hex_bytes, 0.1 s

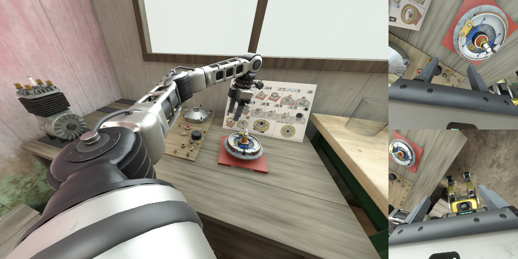R 246 -38 85, 0 100 0, 51 0 -86, 110. L 176 275 524, -13 99 -1, 8 0 -100, 67. Base. Head 60 35. Camera 450, 0 57 82, 100 0 0

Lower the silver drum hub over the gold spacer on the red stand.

8008008008008008000007A07778108297CA8E064B800800800800800
